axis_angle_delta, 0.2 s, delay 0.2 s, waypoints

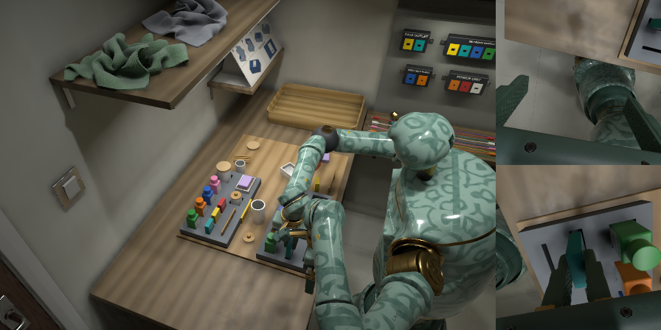R 422 120 100, 0 -1 -100, 100 0 0, 15. L 318 266 230, 0 0 -100, 0 -100 0, 110. Base. Camera 267 797 1058, 29 -68 -67, -93 -37 -3

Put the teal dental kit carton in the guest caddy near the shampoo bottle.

right position: 0.1 -0.1 0.0; rotation: 0.89 -0.45 -0.05 0.3; gripper: 1.3
left position: 0.0 0.0 -0.1
base: 0.0 0.0 0.0
